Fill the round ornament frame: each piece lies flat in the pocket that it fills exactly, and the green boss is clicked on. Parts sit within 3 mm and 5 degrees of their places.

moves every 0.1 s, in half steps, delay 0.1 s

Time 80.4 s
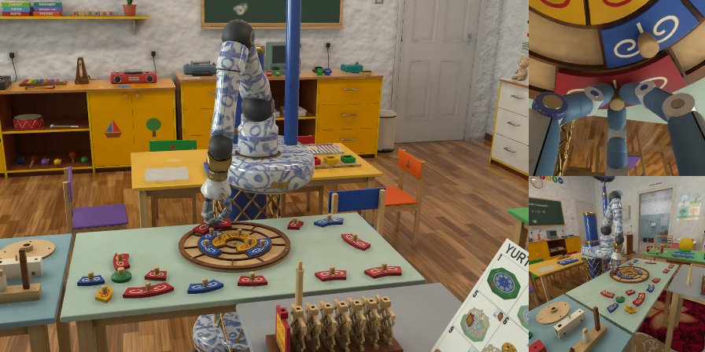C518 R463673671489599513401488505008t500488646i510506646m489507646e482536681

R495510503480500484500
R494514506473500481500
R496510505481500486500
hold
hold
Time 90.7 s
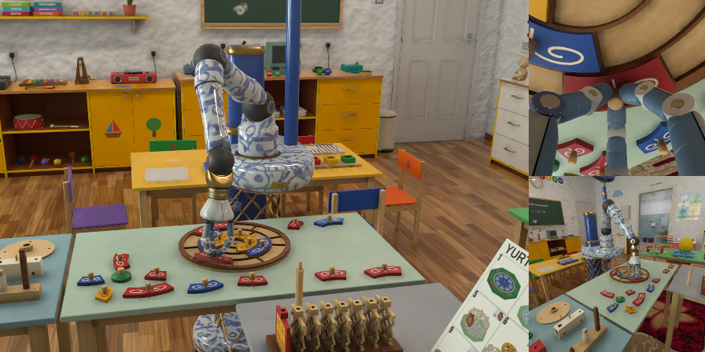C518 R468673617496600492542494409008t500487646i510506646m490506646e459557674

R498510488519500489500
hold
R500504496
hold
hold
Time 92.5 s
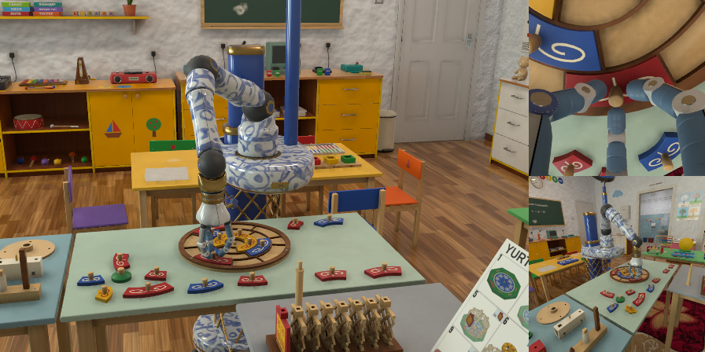C518 R468671617500600500542500409028t500478646i519511646m481511646e457560674

R520468491501516502500
R547482485500536500500e521452518
R574496481500558500500e540458505
R600502474500578500500
R619502470500592500500
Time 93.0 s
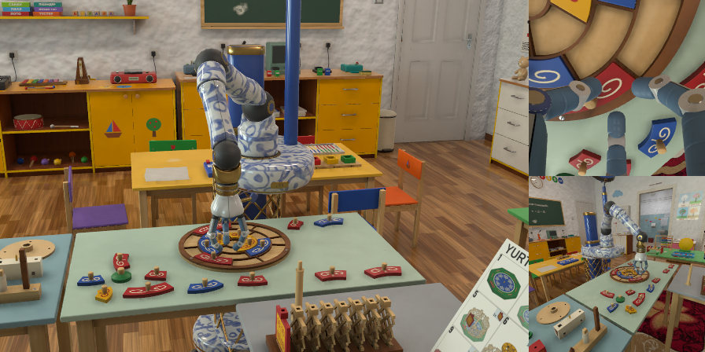C518 R486666613500600500493500400032t500476646i521512646m479512646e468556670

R627502470500600500500
R630504470500602500500
R629504469500602500500
R629504469500602500500e592480504
R629504469498600501500e589486507
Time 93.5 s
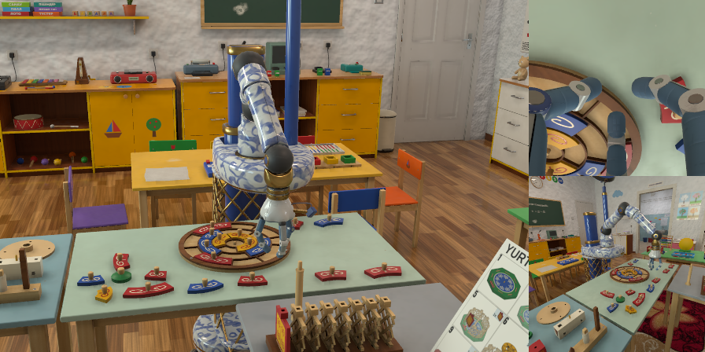C518 R518666607500600501420500439032t500476646i521512646m479512646e496558663

R629506469498600501500
R616510469498590501500
R597514473497576499500
R571514479499554498500
R544512484500532500500
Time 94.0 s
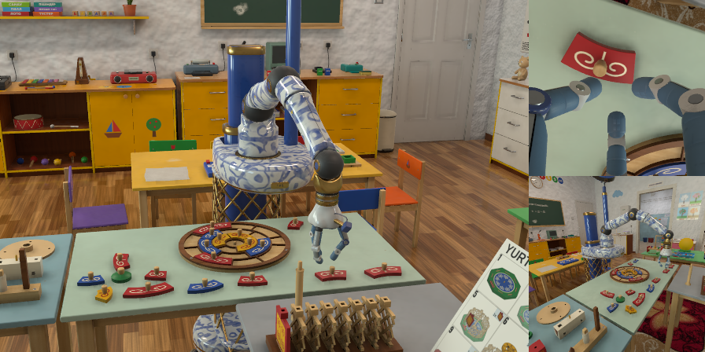C518 R545668602500600500401500510032t500476646i521512646m479512646e518569661

R521508488500514500500
hold
R502504492
hold
R502506492t500503500i497498500m503499500
R503514494500500500500t500504500i496498500m504498500
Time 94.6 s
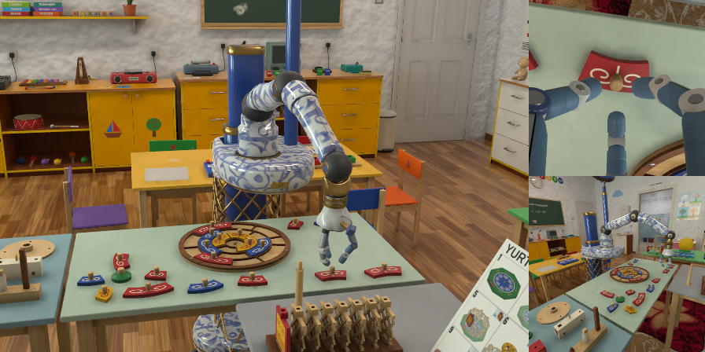C518 R548669601500600500401500516031t500477646i520512646m479512646e520571661

R503522494t500504500i496498500m504498500
R505528493500502500500t500504500i496498500m504498500
R505528493t500504500i496497500m504498500
R505526493t500504500i496497500m504498500
R503522494t500504500i496497500m504498500
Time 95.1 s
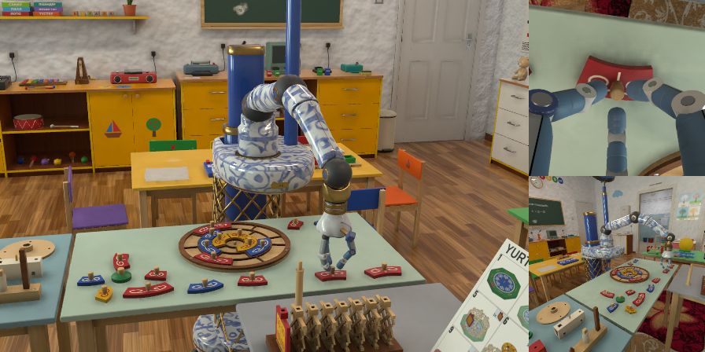C518 R548674601500600500402500517019t500483646i515509647m485509647e521574660

R502514492t500504500i496498500m504497500
R502508492t500504500i495498500m504497500
Rt500502500i495497500m504497500
Rt500502499i496497498m504498498
Rt500507496i490494493m510495493
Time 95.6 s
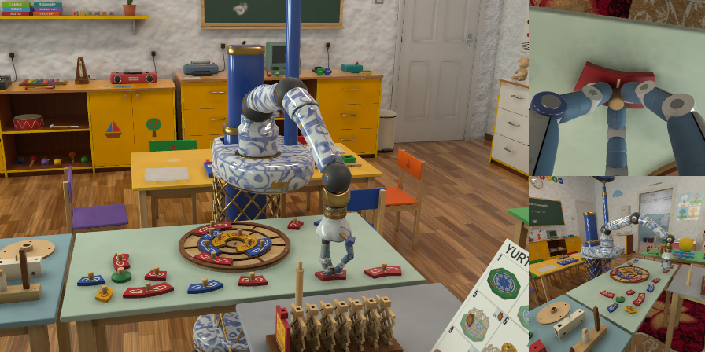C518 R548676601500600500402500517011t500486647i511506648m488506647e521575660

Rt500512493i484491489m516491489
Rt500513493
Rt500512494
R505504493
hold
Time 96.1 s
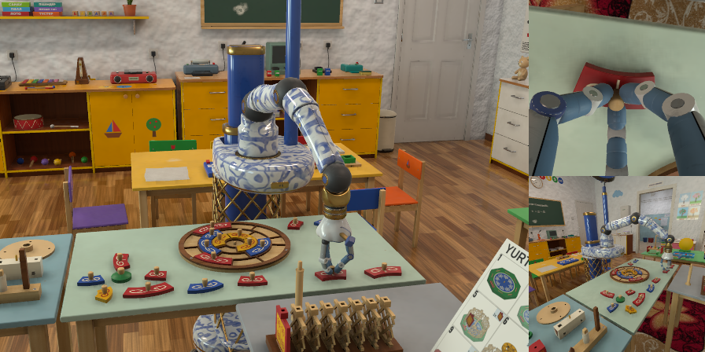C518 R548676601500600500401500517008t500487646i510506646m489506646e521575660

hold
R504502491
R504490491
R503476494500498500500
R495462496500490500500
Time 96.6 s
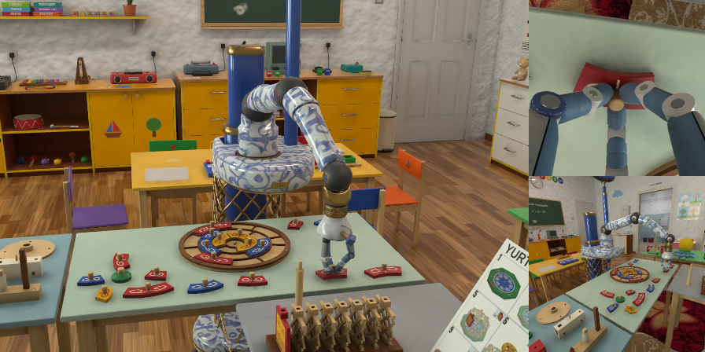C518 R548673601500600500401500517008t500487646i510506646m489506646e521573660

R487452498500476500500
R475456500501454502500e456412524
R461468504501434502500e444418522
R451484507502416499500
R444496511502406499500
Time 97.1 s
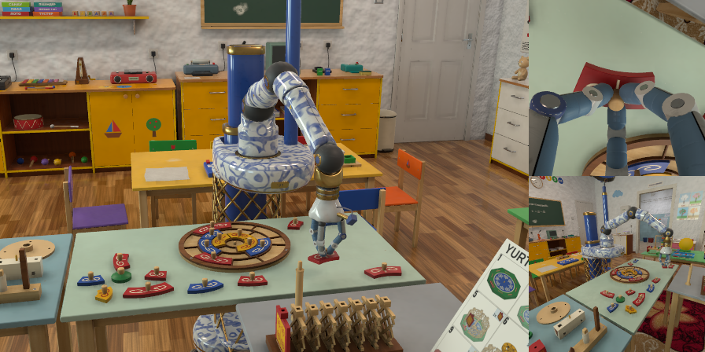C518 R539663603500600499405500468008t500487646i510506646m489506646e511562662

R441502510502402499500
R441504510503400501500
R444504511503400501500
R443502509500400500500
R441502510500400500500e421454531
